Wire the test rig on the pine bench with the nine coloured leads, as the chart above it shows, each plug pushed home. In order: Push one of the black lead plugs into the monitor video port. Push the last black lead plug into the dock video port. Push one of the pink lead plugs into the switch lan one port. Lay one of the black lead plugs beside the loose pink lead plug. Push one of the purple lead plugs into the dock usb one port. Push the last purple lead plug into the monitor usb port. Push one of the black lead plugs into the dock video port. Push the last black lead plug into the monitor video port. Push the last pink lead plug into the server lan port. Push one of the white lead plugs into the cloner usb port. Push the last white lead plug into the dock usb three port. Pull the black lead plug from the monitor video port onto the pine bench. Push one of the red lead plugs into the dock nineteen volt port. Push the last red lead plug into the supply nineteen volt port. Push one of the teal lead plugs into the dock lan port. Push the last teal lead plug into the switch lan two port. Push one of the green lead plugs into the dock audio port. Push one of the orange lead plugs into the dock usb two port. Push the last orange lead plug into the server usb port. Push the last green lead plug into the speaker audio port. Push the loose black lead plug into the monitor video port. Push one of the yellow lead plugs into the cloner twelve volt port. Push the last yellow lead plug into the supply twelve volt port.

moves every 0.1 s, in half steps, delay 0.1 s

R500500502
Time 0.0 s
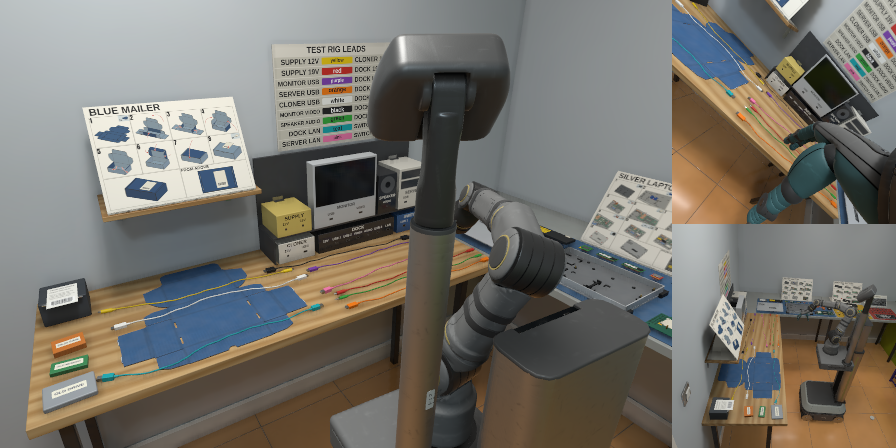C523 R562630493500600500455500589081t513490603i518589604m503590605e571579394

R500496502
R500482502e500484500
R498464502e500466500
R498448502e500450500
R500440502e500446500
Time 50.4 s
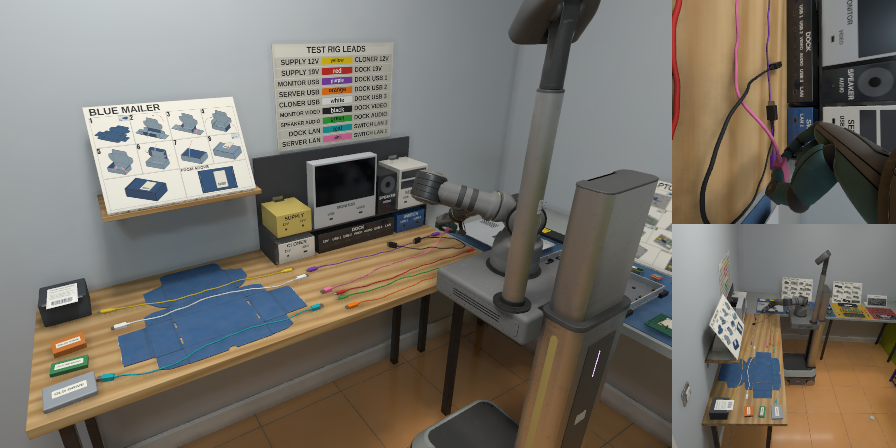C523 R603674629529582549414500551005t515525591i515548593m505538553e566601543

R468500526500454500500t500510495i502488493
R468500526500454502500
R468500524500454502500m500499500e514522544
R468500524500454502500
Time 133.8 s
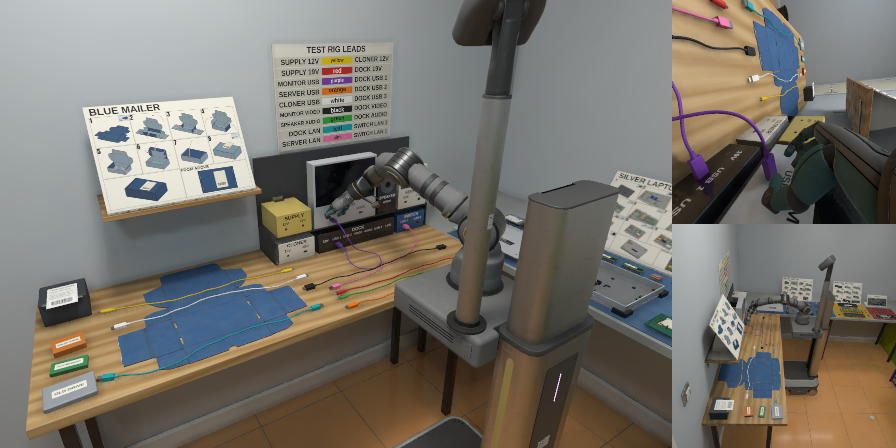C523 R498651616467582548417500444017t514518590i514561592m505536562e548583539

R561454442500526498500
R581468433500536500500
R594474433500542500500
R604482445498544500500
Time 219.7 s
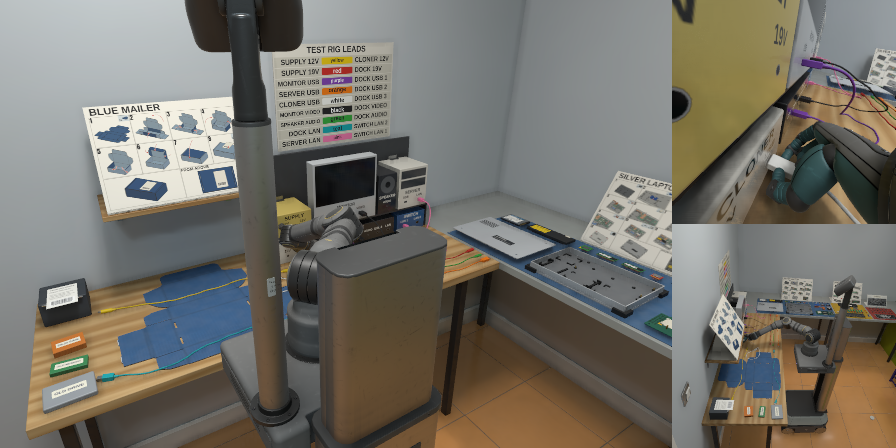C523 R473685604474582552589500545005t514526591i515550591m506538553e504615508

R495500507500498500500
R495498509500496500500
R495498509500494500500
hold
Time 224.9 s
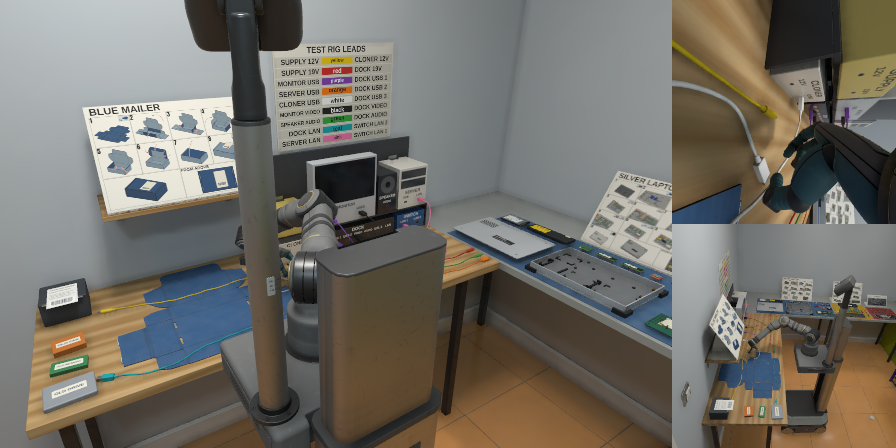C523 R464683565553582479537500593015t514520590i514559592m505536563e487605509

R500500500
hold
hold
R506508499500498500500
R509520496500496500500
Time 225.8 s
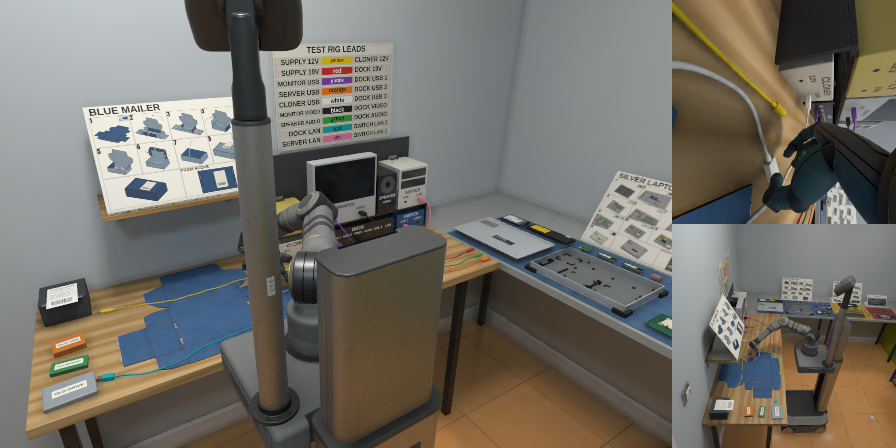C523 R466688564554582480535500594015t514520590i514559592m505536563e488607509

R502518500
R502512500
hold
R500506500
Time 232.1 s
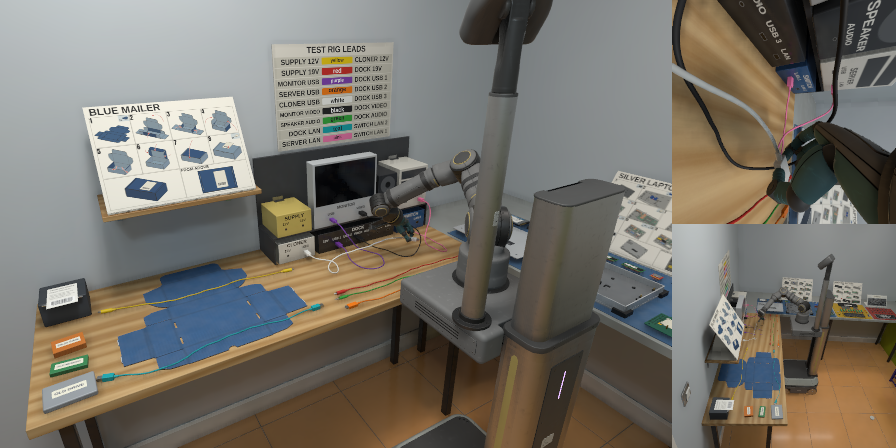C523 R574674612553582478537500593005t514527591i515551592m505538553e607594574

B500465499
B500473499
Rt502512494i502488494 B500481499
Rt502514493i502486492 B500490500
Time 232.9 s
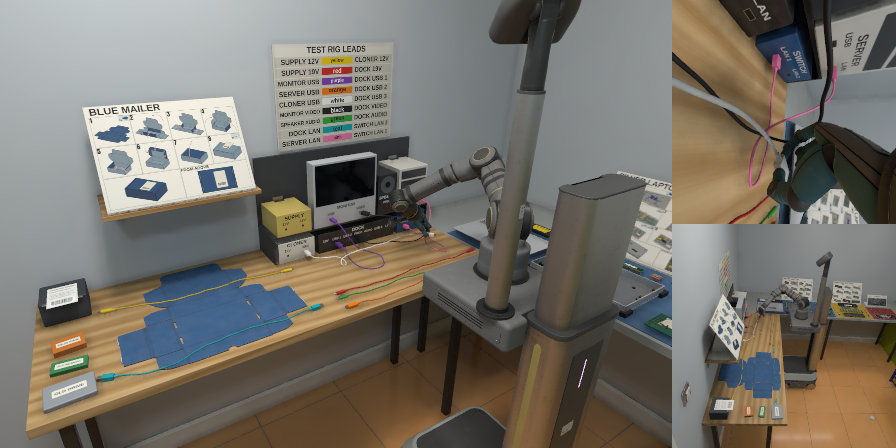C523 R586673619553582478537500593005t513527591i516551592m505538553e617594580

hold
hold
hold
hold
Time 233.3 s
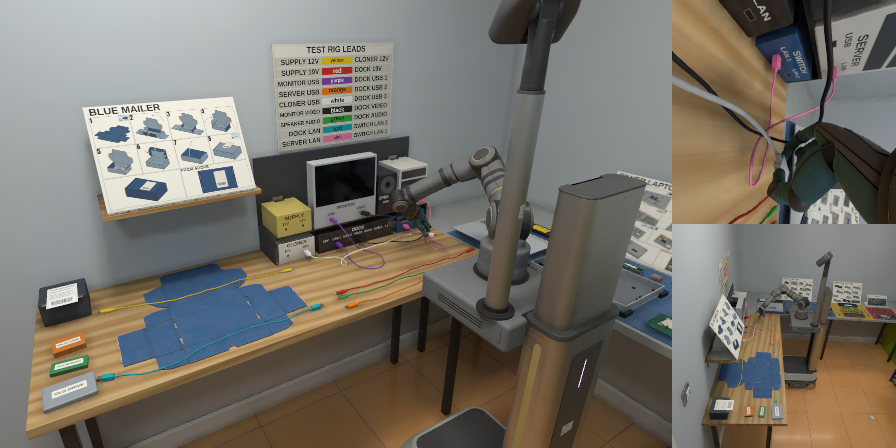C523 R586673619553582478538500593005t514527591i517550592m505538552e617594580

R500500498500496500500
R499500496500492500500
R499500492500486500500
R500498488500480500500
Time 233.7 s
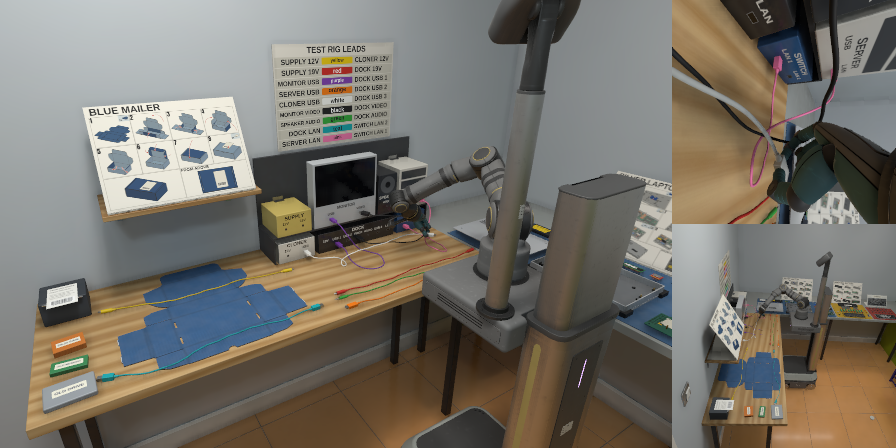C523 R586674618554582481534500594005t514527591i517550592m505538552e618593580

R499498482500470500500
R496498478500464500500
R494500479500458500500e522476488
R492500479500456500500e524478488
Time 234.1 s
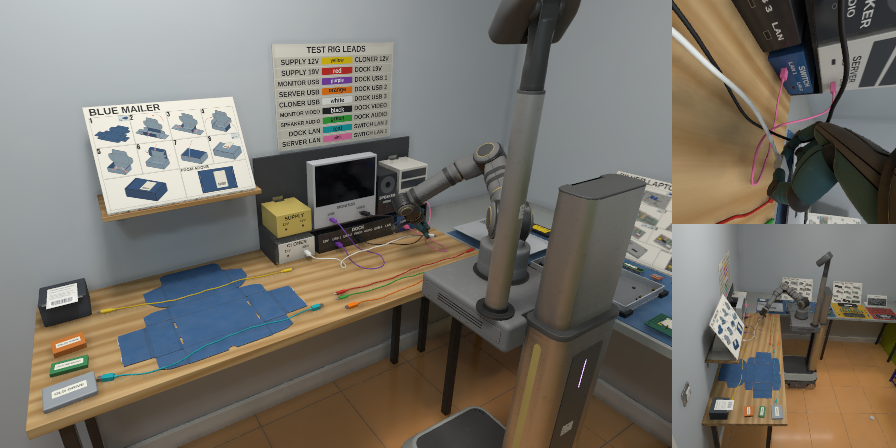C523 R586673615557582492514500599005t514527591i517550592m505538552e621589578

R491500483498454500500e524478488
R487500484498452500500e522476486
R486500488498452500500e520476486
R482500493500452502500e520480486
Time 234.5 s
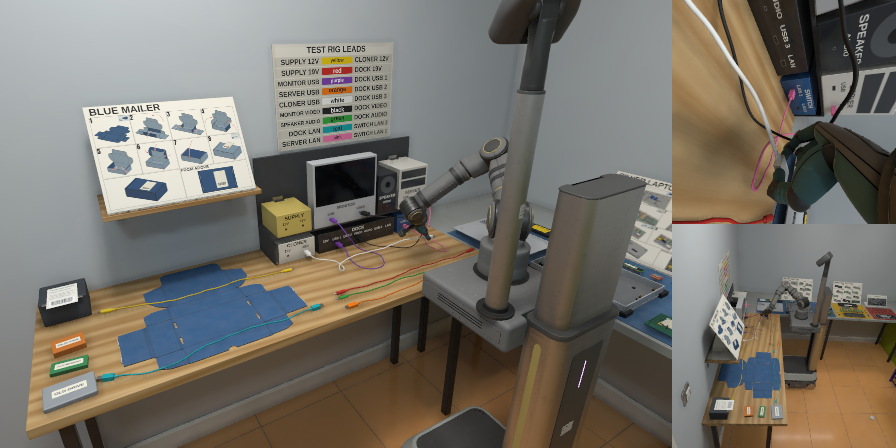C523 R584674613557582508485501599005t514527591i517550592m505538552e624585576

R481498497500454502500e520480486
R478500502500454502500e518484487
R477500506500452500500e518486487
R475500508500452500500e518488489
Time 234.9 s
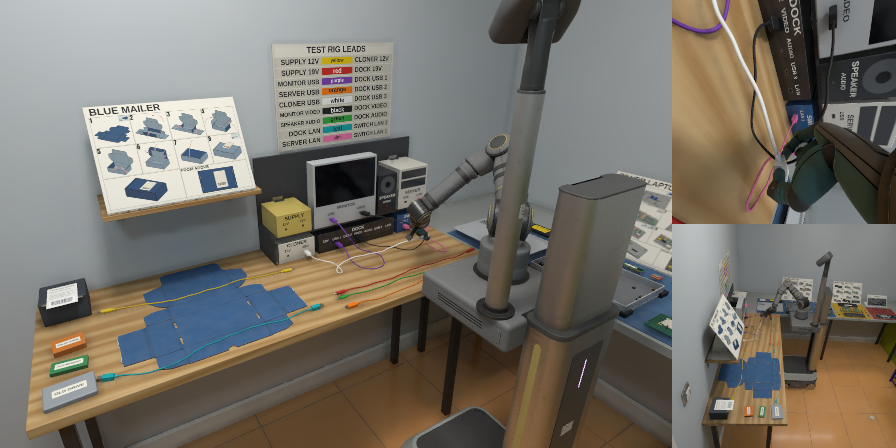C523 R580674613552582524457500590005t514527591i517550592m505538552e628582573

R473498511500452500500t502512494i501488493m500500501e520488488
R473498511500452500500i500489494
R474500513500452500500i500488493
R474500513500452502500t502514493i499486492
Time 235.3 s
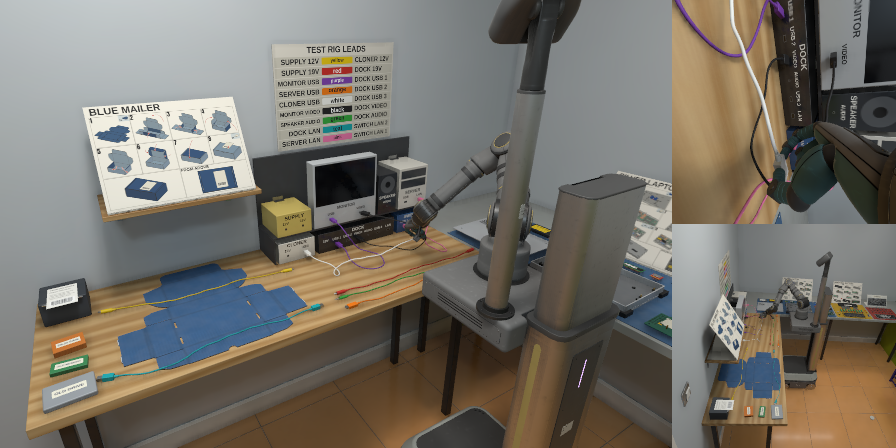C523 R575673616543582539433501574005t514527591i516551592m505538553e631580572

R474500513498454502500i502486492
R474500513498452502500t502512494i500488493
R474500513500452500500t502515492i499486491
R474500513500452500500t503517491i500484490
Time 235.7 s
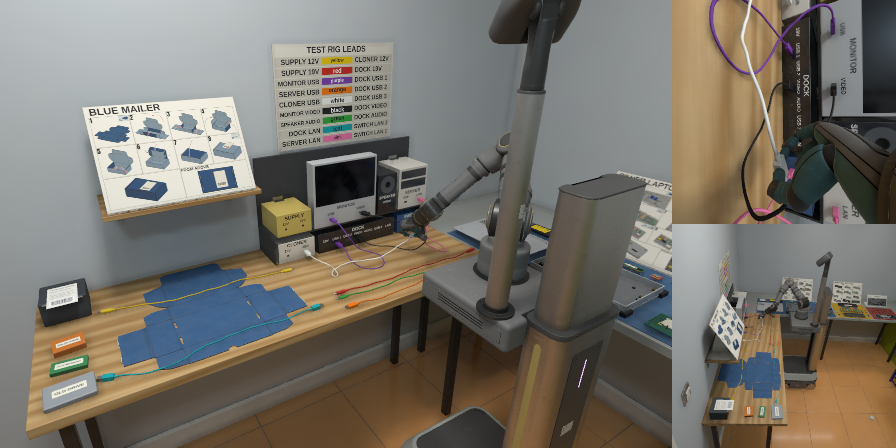C523 R569674618530582549414500551004t514527591i521550592m505538553e634579570

R476500514500454500500t503519489i497483488
R476500514500452502500t503515492i500486491m500500499e528516499
R476500514500452502500t503512494i501488493e537528502
R474500515498452502500e538536506
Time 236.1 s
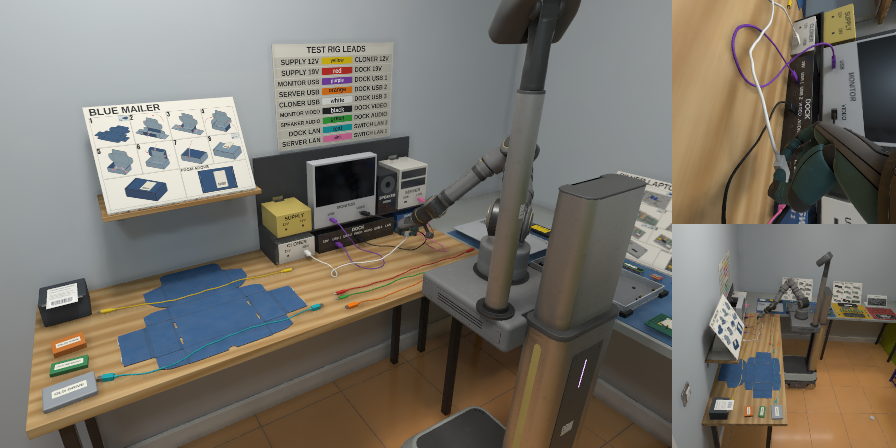C523 R564674621514582556403500525005t514527591i515550593m505538552e638582570

R477502516498452500500t503514493i503486492e528534507
R477502516500452500500t502516491i501485490e514524508
R477506518500452500500t503518490i502483488e498516511
R475510521500454502500t503520488i504481487m500500501
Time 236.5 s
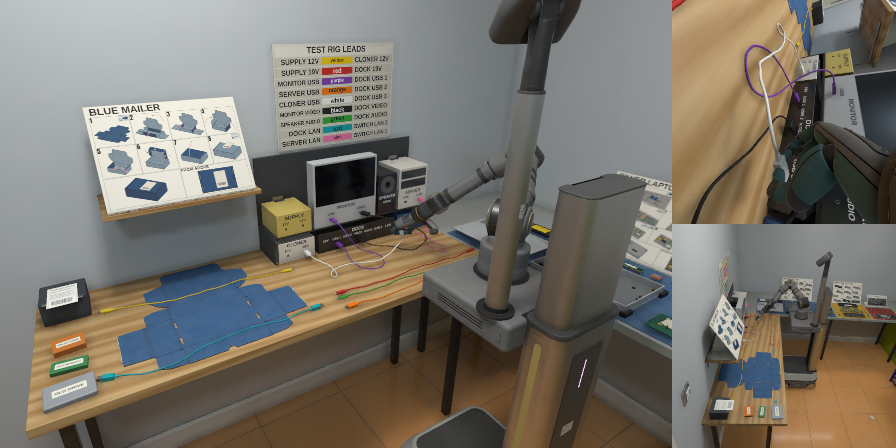C523 R560674623498582557400501496005t514527591i516550593m505538552e641586571

R472518527500454502500t502517491i502484490m501500500
R469528532500454500500t502512494i502488493
R468534536500454500500e422512530
R470536538500458500500e420520530
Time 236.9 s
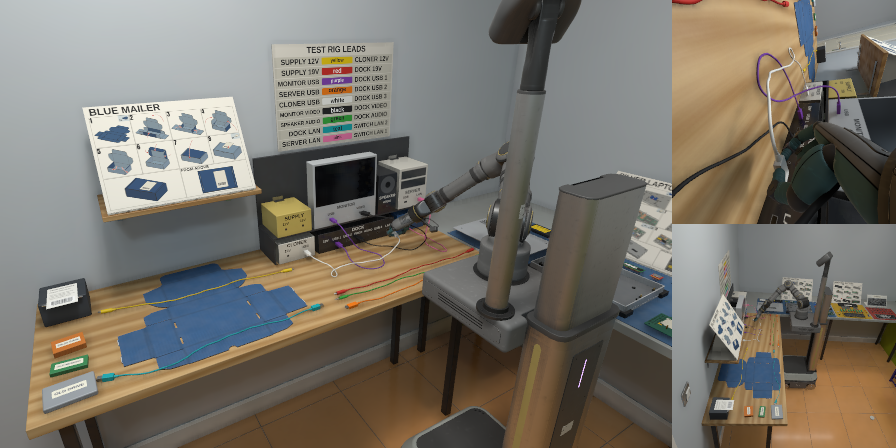C523 R554679629482582554405500468005t514527591i517550593m506538552e632588575

R476530535500466500500e427522525
R479522532500474500500e438522519
R479514530500484500500e446520514
R479510532500490500500
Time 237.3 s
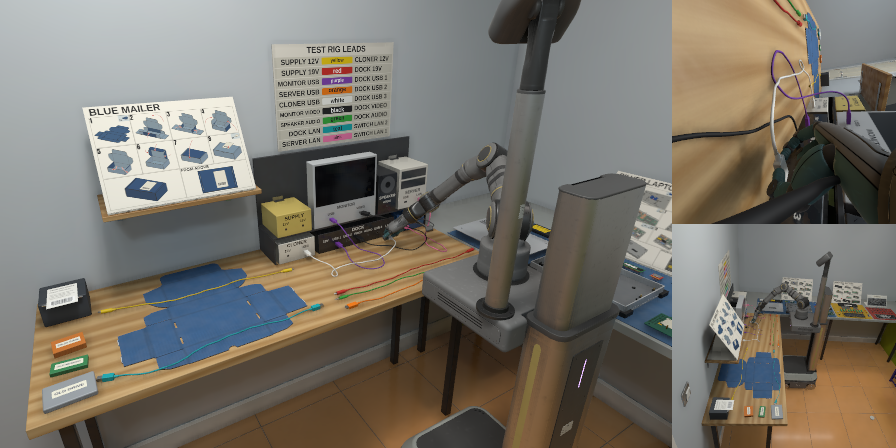C523 R549683634472582550413500451005t514527591i517550593m506538552e620592579

R481508530
R485506527
R491502518
R495500509
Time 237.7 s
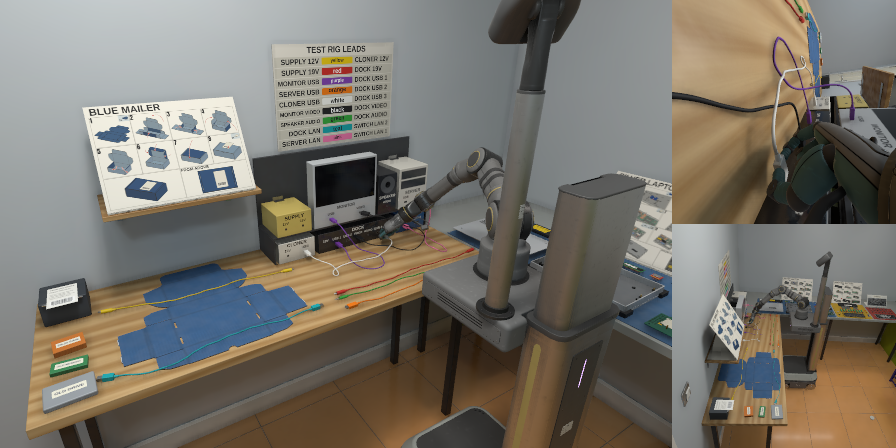C523 R546684639471582549414500449005t514527591i517550593m506538552e615596581

hold
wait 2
R499498504498502502500
R497498509499504504500
R494498513497506505500
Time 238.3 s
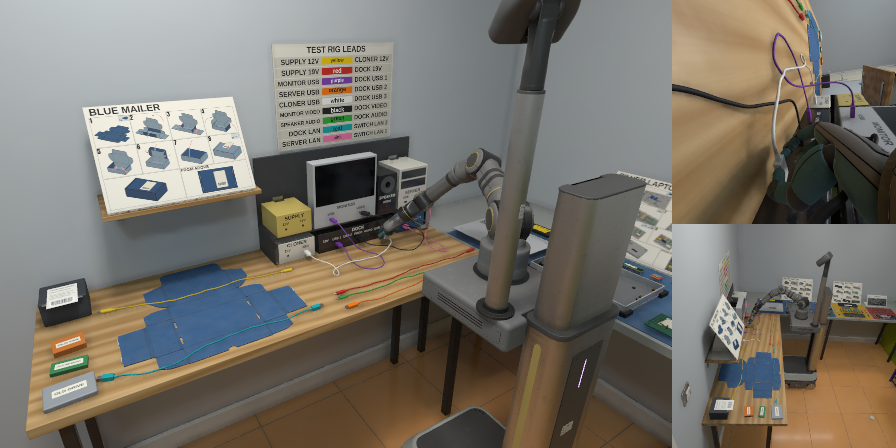C523 R546684640471582549413499450005t514527591i517550593m506538552e615596581

R493498516497504505500
R492500514
R492500514498502502500
R494500511
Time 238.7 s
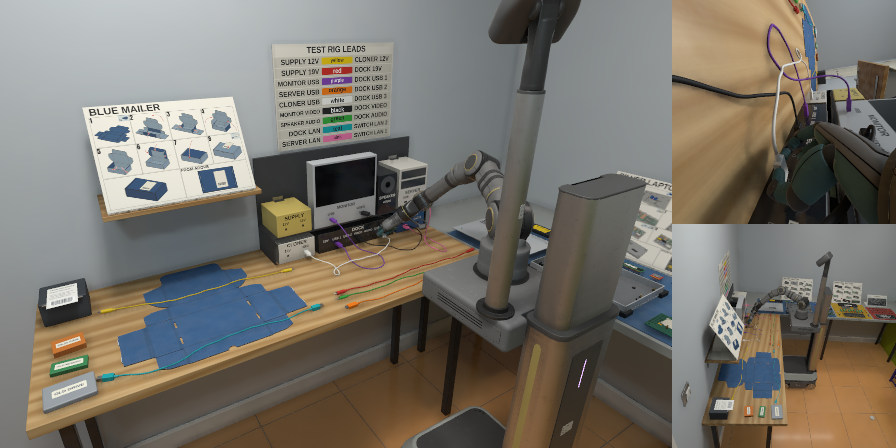C523 R545684642470582548412496452005t514527591i517550593m506538552e613598581

R494498511
Rt501513494
Rt502515492i501486491
Rt502517491i501484490
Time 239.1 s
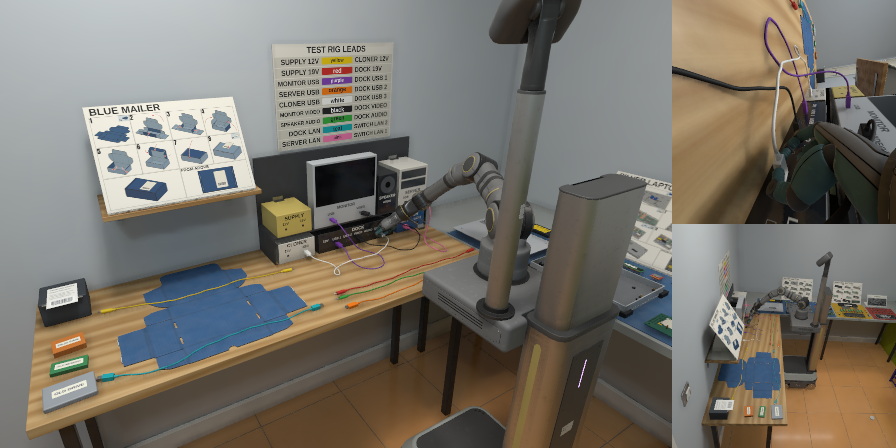C523 R544684643470582548412496453005t515527591i517550593m506538552e613599582

Rt502519489i502482488
Rt502521488i504480486
Rt502523486i504479484
Ri504479484
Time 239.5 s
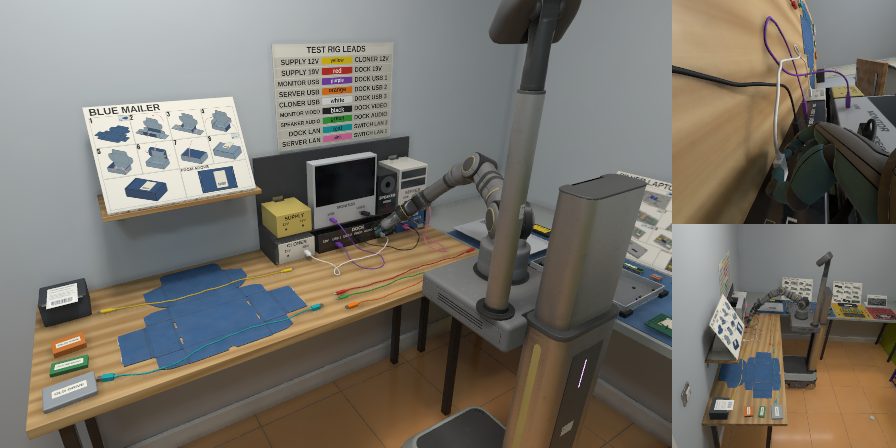C523 R544684644470582549412496453005t515527591i516550592m506538552e613599582

hold
hold
hold
R501502504499498504500
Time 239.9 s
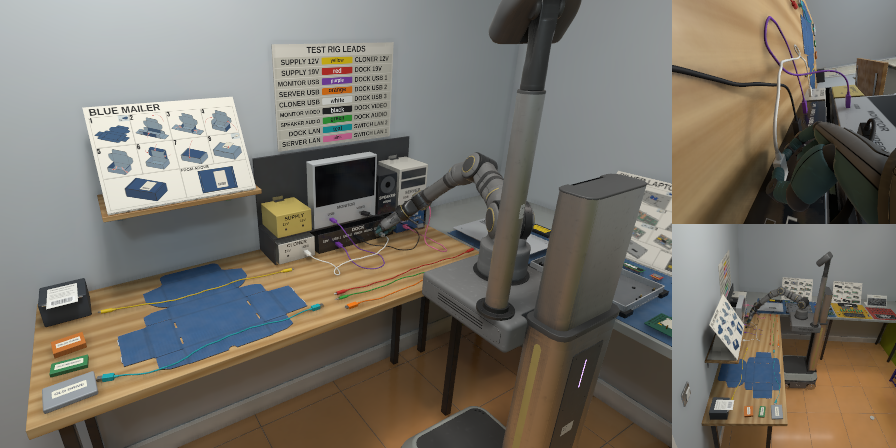C523 R544684644470582549412496453005t515527591i516550592m506538552e613599582

R503500504497498507500
R503500504495498509500
R501500504495498509500
hold
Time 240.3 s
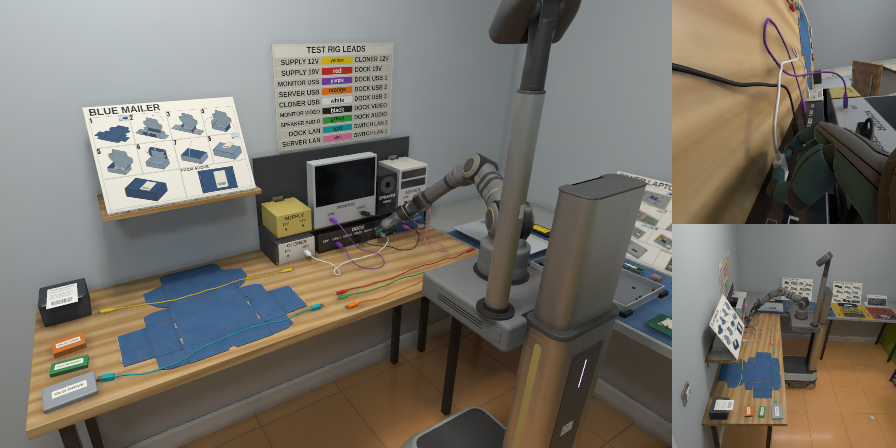C523 R544684644467582547413492452005t515527591i516551592m506538552e614601582

R499500504
hold
hold
R497500509500496500500
R496500511500494500500
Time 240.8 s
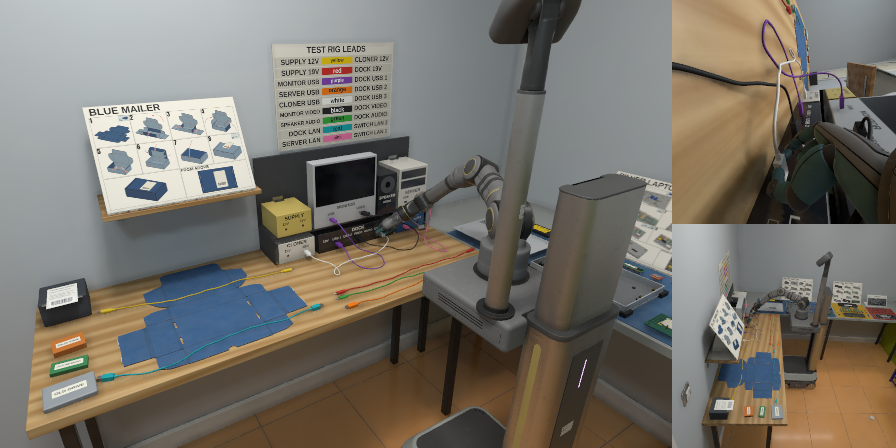C523 R544684644465582546413490451005t515527591i516551593m506538552e614602582

R494500513500494500500
R493500516500494500500
R493500518
R491502520500496500500
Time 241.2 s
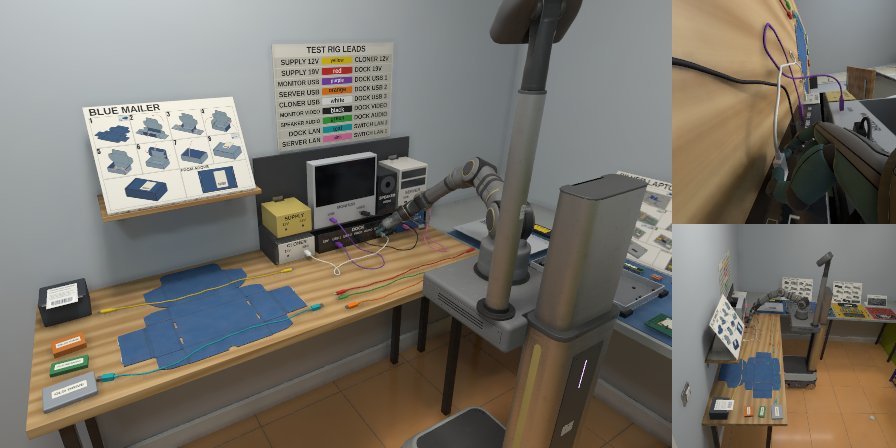C523 R544684644463582544415490448005t516527591i516551593m506538552e612604583

R491502520500496500500
R493500518
R493500516
hold
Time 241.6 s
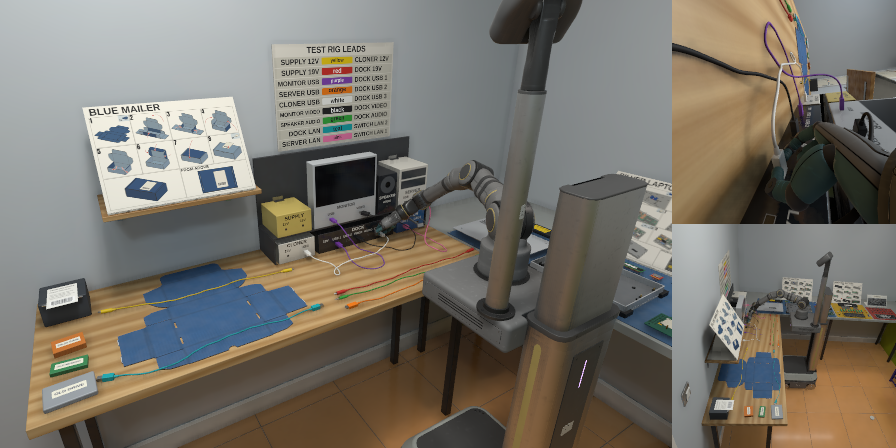C523 R543684646462582543417490446005t516527591i516551592m506538552e610606583

hold
hold
R499500506
hold
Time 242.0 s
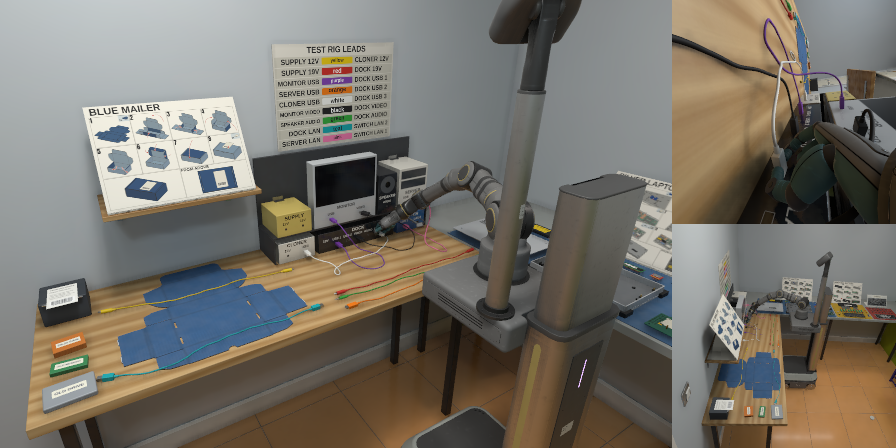C523 R542684646462582543417490446004t516527591i516550592m506538552e610606583

hold
R499500506
R497500509
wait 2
R497500509
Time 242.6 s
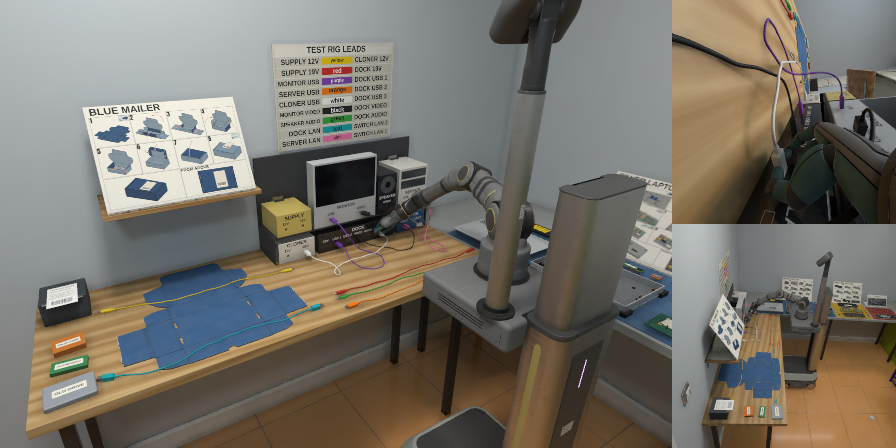C523 R542684647462582543417490446005t516527591i516551592m506538552e610607583

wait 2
R499500506
R500500502t501518490i503483489
R502500502t500506497i501493497
R504500499t500499500i500501500
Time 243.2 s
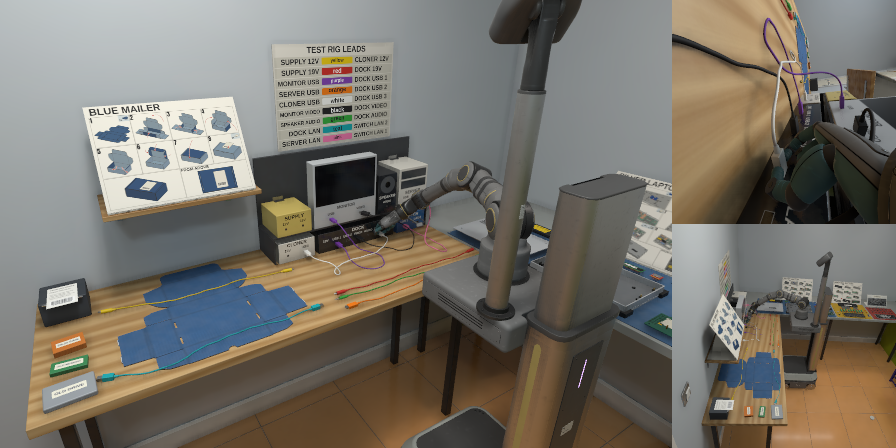C523 R542684647462582543417490446005t516527591i515551592m506538552e610606583

Rt500498500
Rt500497500i500502500
Rt500497500i500502500
Rt499494500i499506499m500499502
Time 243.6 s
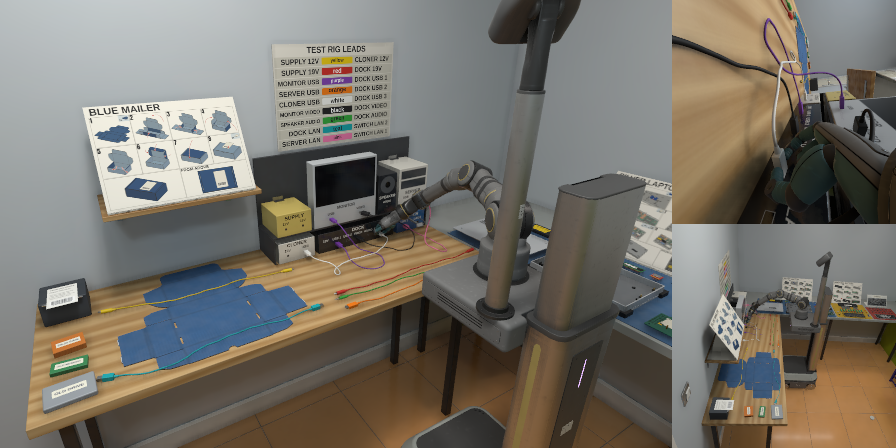C523 R542684646462582543417490446008t516525591i515553593m506538552e610606583

Rt499496500i499506499m500499505
Rt499498500m499498506
Rt499500500i499501500m499499506
R500498498m499500505
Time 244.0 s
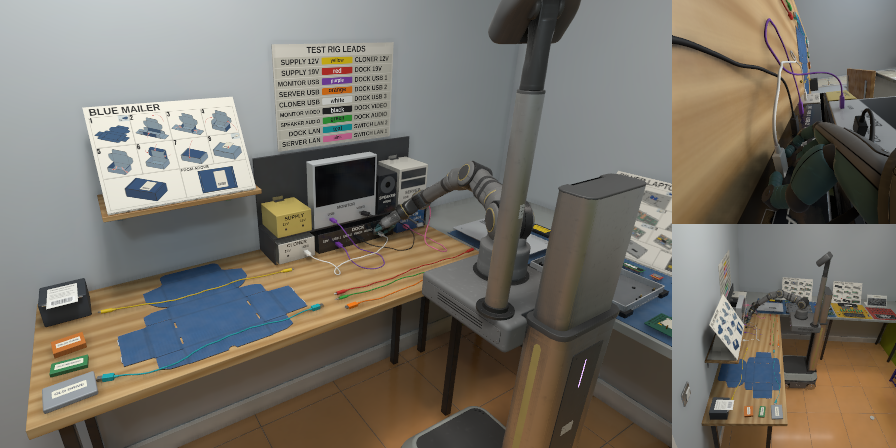C523 R543684647462582543417490446014t515521591i514559592m506536557e610606583

R505494491i500499500m500501504
R511490482
R517486473
R520484466m500500501
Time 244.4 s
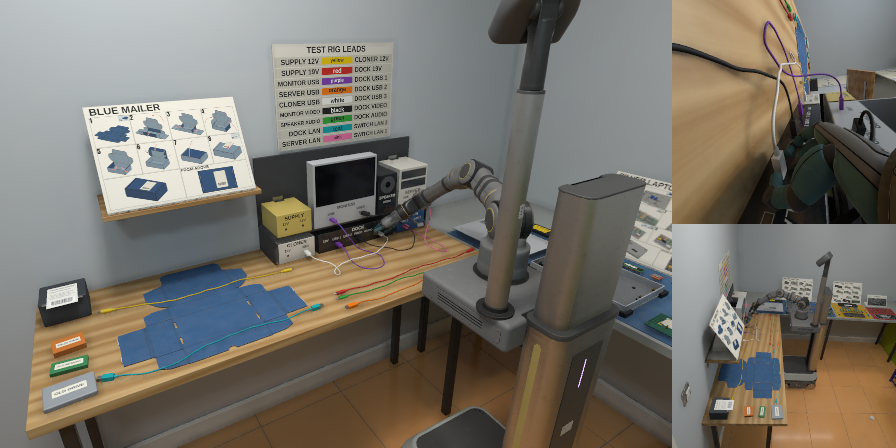C523 R544683645462582543417490446014t514521591i514558592m505537562e613602582

R523482459
R526480455
R530478450498498500500
R531476446
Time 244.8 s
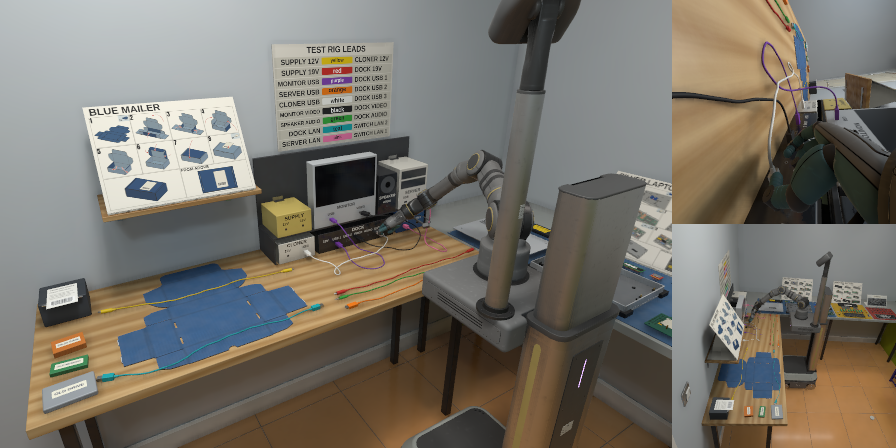C523 R548680637462582544416490446014t514521591i514558592m505537562e619594580

R533476445
R535478443
R533478443
R531478446
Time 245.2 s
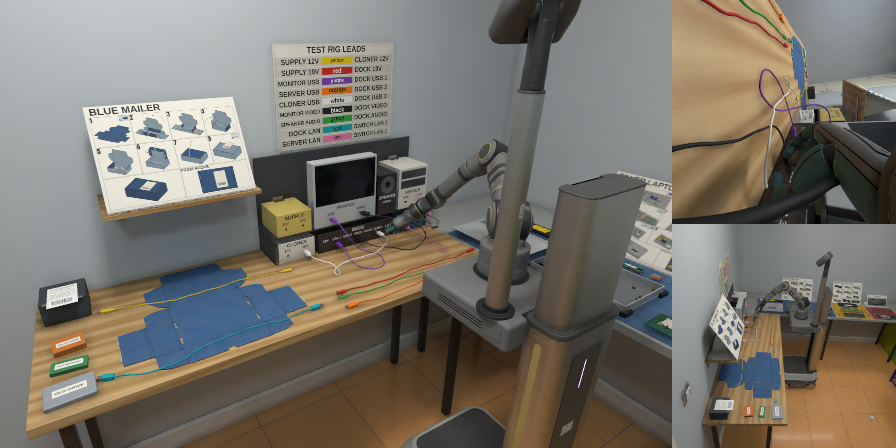C523 R554676627462582543417490446014t514521591i514558592m505537562e625585576

R526482455
R521486468
R511492482
hold
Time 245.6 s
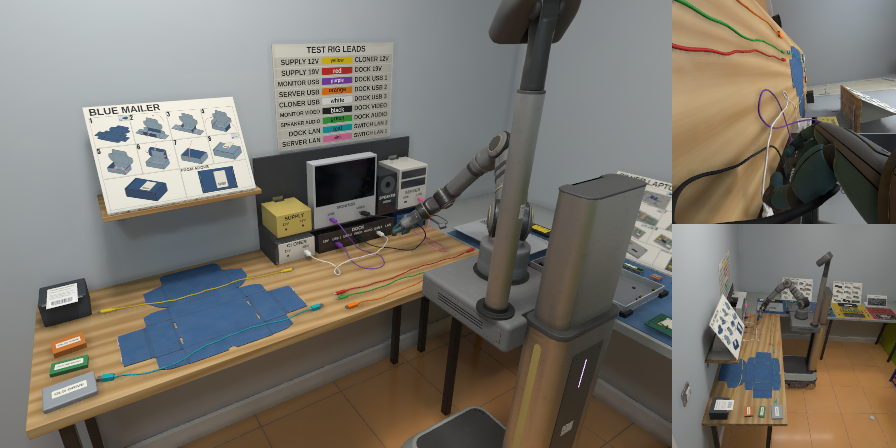C523 R558673620462582543417490446014t514521591i514558592m505537562e629580572

hold
hold
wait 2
R500500500498504500500t499497500i499502500
R500498500498508500500t499495500i499504500
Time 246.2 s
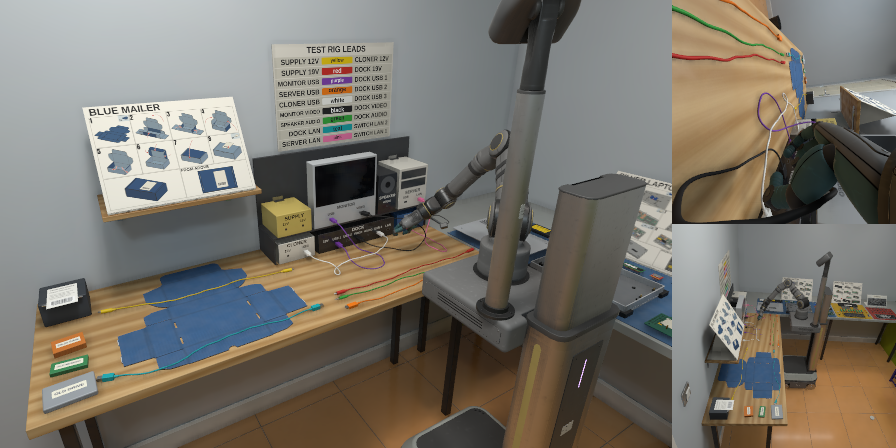C523 R558673619462582543417489446014t514521591i514558592m505537562e629580572

R502494498494514501500
R501488496492518501500
R501484494488526500500t500499500
R503480491486532500500
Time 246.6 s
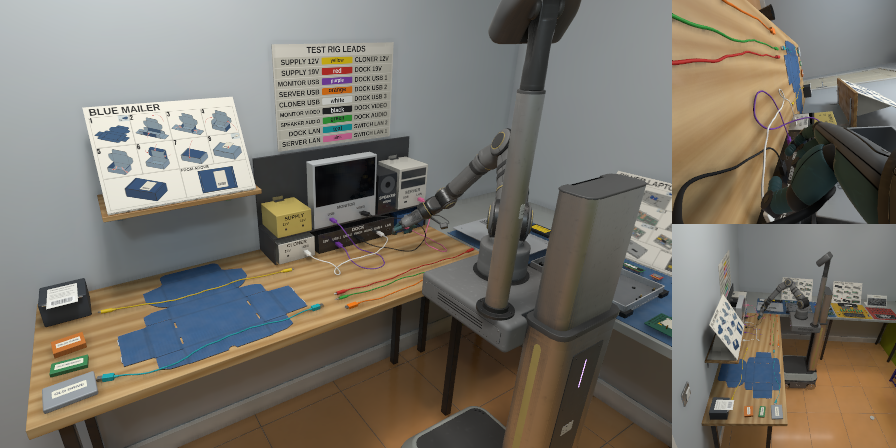C523 R559671619466584543412487455020t514516591i514562592m505537562e630578570

R502478489484538501500
R502476489482540501500
R502476489482542501500
R502476489480544502500e518480474
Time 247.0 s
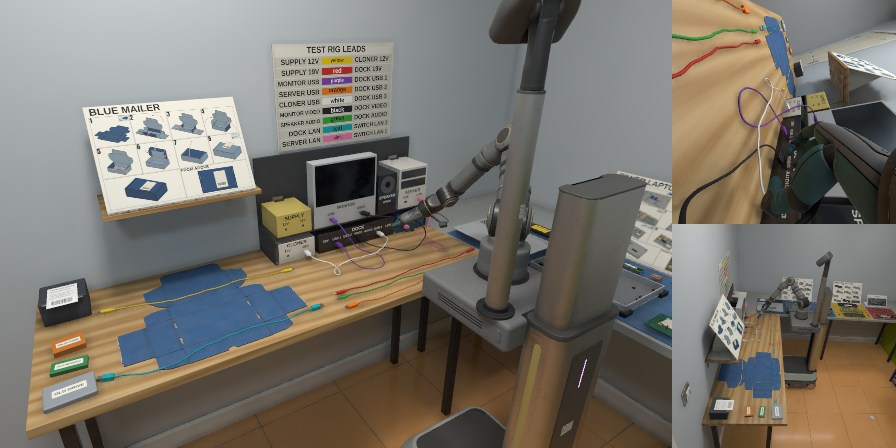C523 R559668617476588541404483479021t514516591i514562592m505537562e631573566

R502476489480544502500e520482476
R503476491480544502500
R503476491482542501500
R502478489482542501500
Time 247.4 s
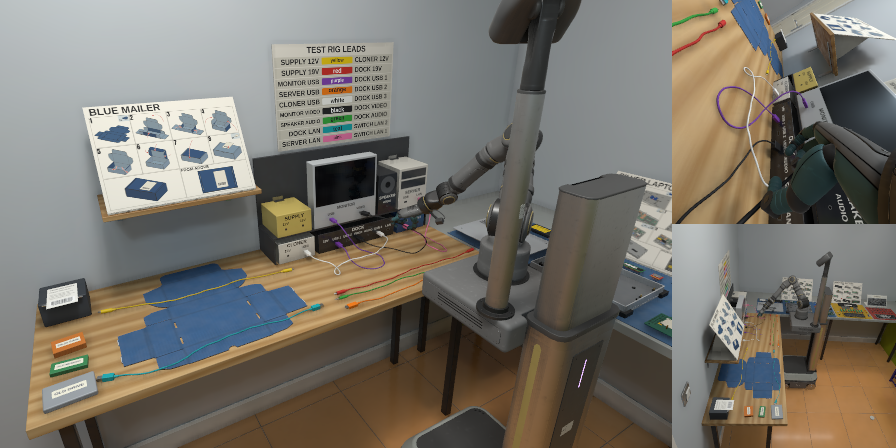C523 R560664615485592535402481508021t514516591i514562592m505537562e635570562

R502480487480542502500
R500482488480544502500
R498484488480544502500
R498482488482544501500
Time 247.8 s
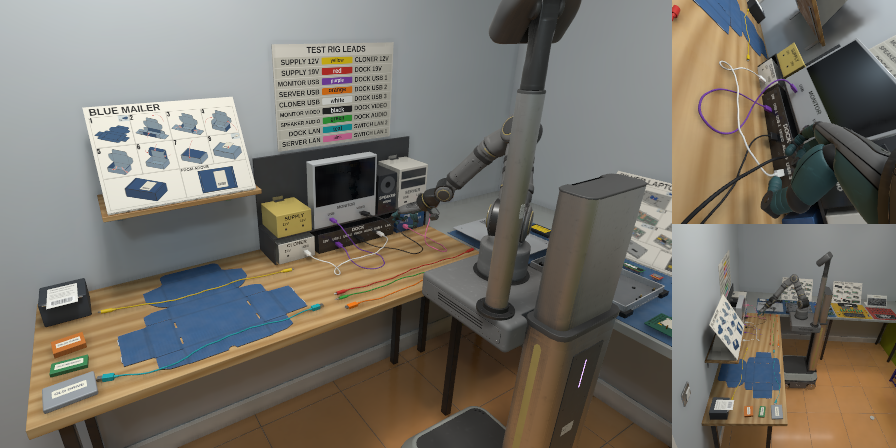C523 R560661612493596527408483535021t514516591i514562592m505537562e627562555

R497484484480544502500
R497488482480544502500
R495492481480544500500
R493494481482544499500
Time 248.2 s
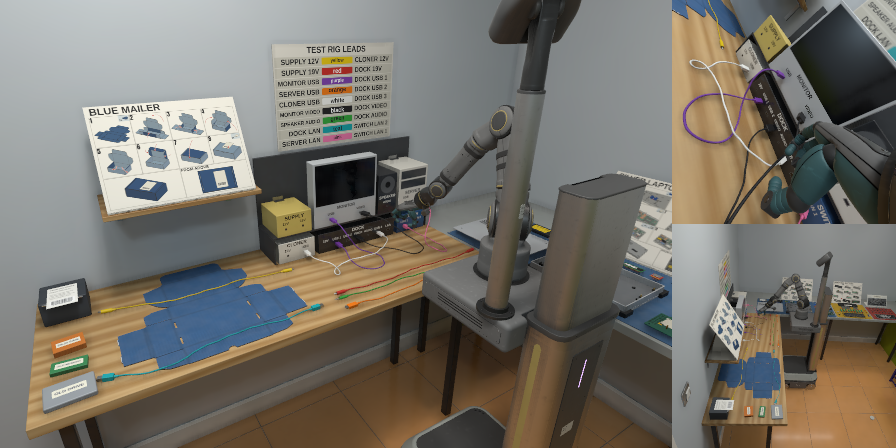C523 R560659609498599516421488560021t514516591i514562592m505537562e616557548

R493494483482544499500
R491492485482544501500
R492490489482544503500
R489490494485542507500
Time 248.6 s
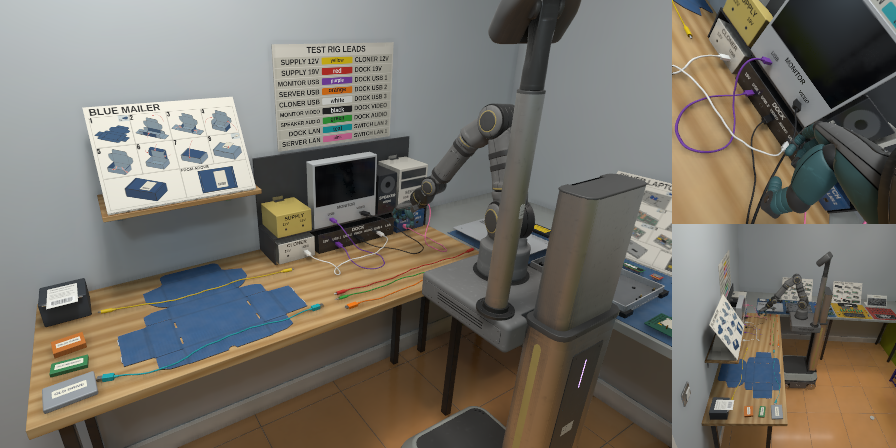C523 R559658606500600505440496580021t514516591i514562592m505537562e606554540

R482486503490542512500
R476480514495542515500
R470474528498542521500
R468472536500540522500
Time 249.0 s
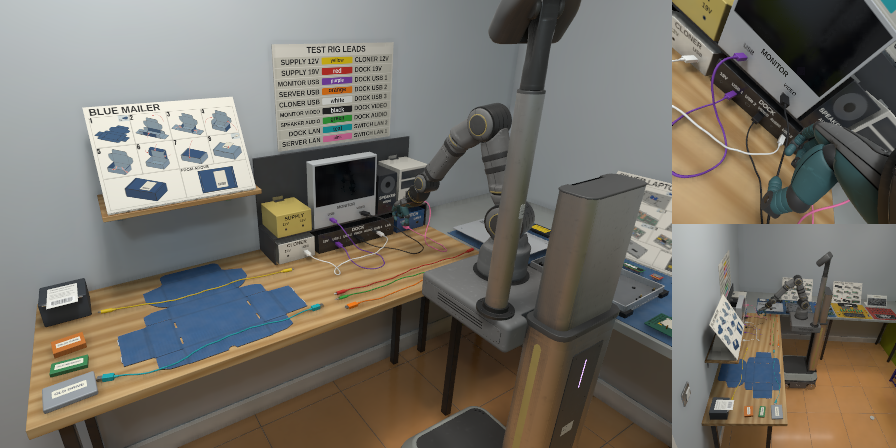C523 R554654607492600501463496593021t514516591i514562592m505537562e598554534

R469474540502540522500
R466476539502542522500
R464474539502542524500
R466474539502542524500
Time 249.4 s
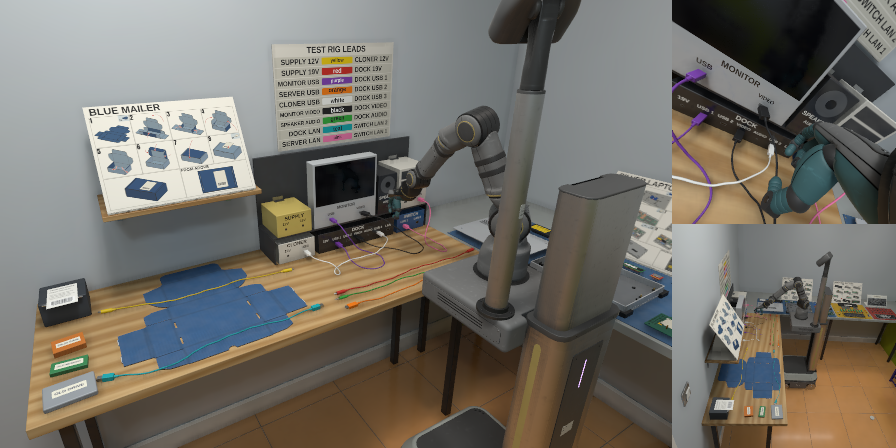C523 R548650614478597505489492599021t514516591i514562592m505537562e588557531

R467474540502540524500
R466474539502540524500
R466476539502542524500
R466482537502542524500
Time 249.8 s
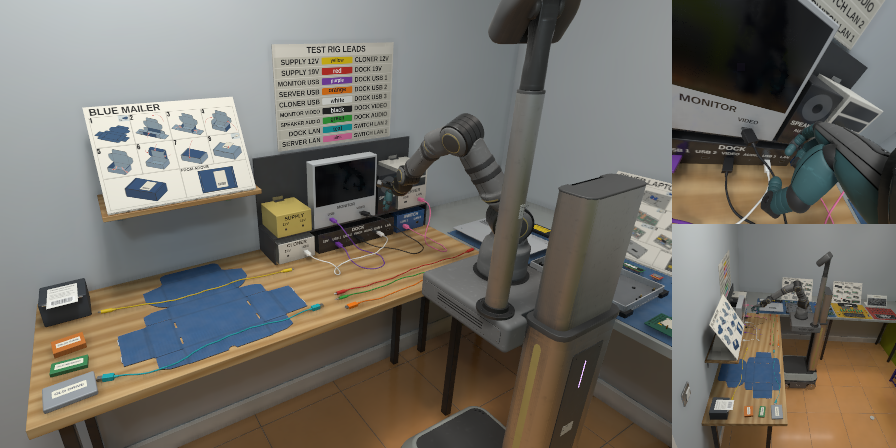C523 R541645621466593513515492599021t514516591i514562592m505537562e578562526

R468492536502542524500
R470504536502540524500
R472520535502540522500
R473532533502538522500
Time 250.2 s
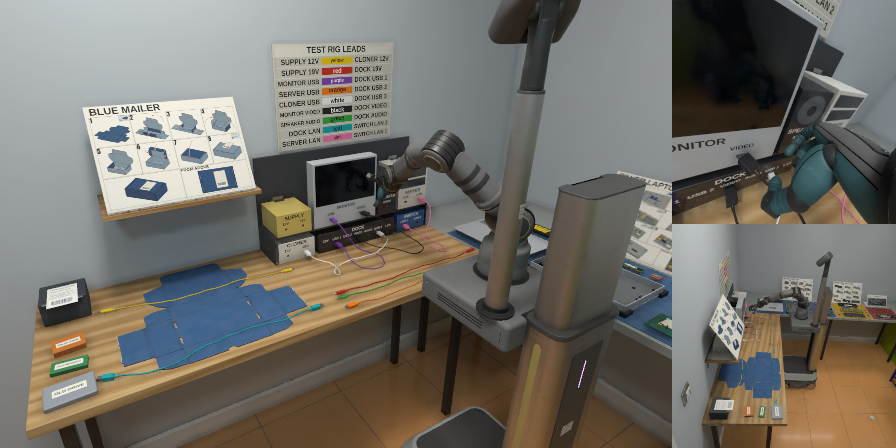C523 R535645627458588523540495592021t514516591i514562592m505537562e565573523

R478538526502534520500
R483538521503528516500
R490536514502520510500
R495534509501512506500
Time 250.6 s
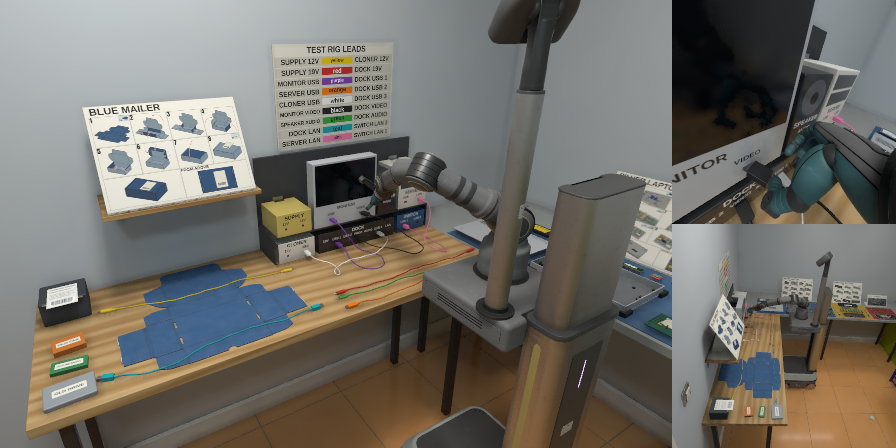C523 R532651632454583532556499583021t514516591i514562592m505537562e557586522

R501522504
hold
hold
R500500502
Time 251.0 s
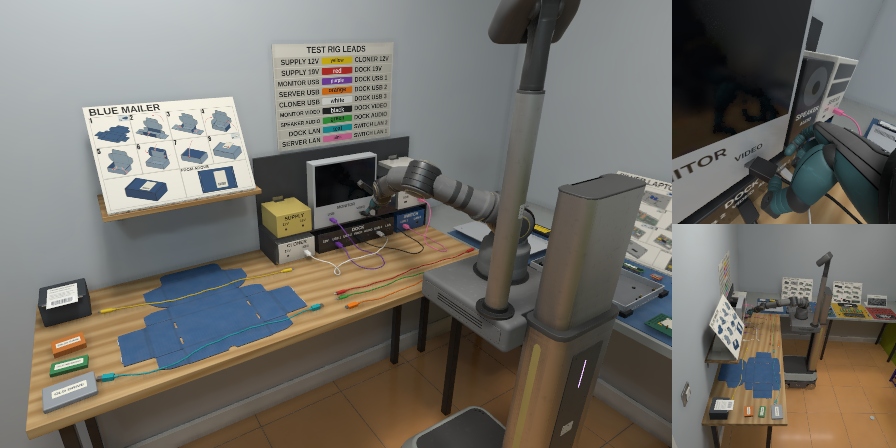C523 R531654632454582533558500581021t514516591i514562592m505537562e556588523

R500500502
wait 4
R502500502
hold
hold
R499506504
R495514507500498502500
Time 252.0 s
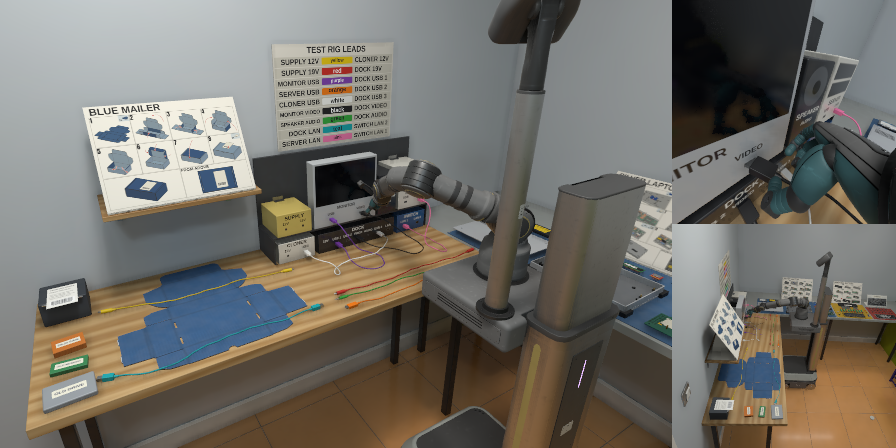C523 R531655632454582533558500581021t514516591i514562592m505537562e556588523

R492522510
R492524510500498502500
R490522510
R491516508
